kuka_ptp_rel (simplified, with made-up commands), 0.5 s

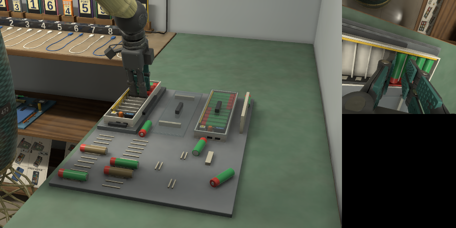R joints 146 1 53 116 -29 -34 67, 511 221 57, 0 27 -96, 0 96 27, 23. Torso joints 458. Camera 879 -876 541, -22 87 -44, 97 25 1

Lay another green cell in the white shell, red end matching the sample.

PTP_REL {A1 -1.26, A2 5.56, A3 -0.91, A4 -1.75, A5 -1.31, A6 -6.17, A7 -6.73}
GRIP(28.7)
